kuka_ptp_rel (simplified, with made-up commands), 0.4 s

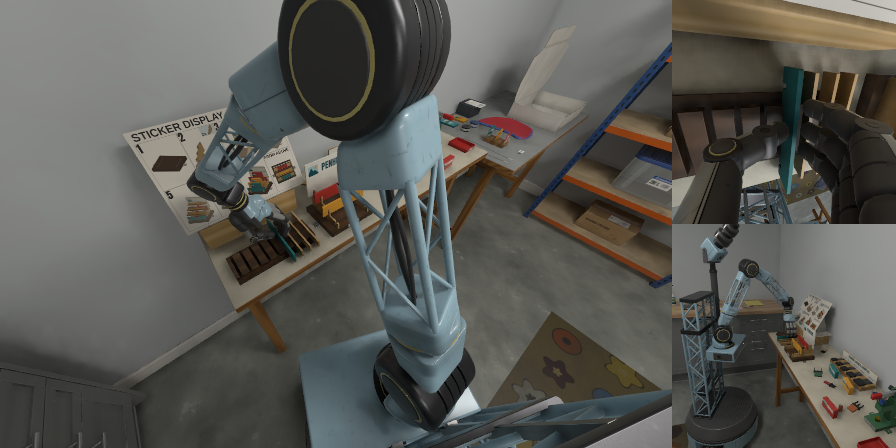R joints -23 20 16 114 -29 57 124, 552 257 916, 12 -31 -94, 36 -87 33, 14, tips 0 -6 173, 30 30 179, 0 30 178, -30 30 178. Torso joints 359. Base. Camera 16 183 1509, 65 -18 -74, -27 -96 0

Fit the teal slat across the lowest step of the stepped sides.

PTP_REL {A1 -0.17, A2 0.51, A3 -0.20, A4 0.29, A5 -0.34, A6 -0.69, A7 0.46}
GRIP(13.3)
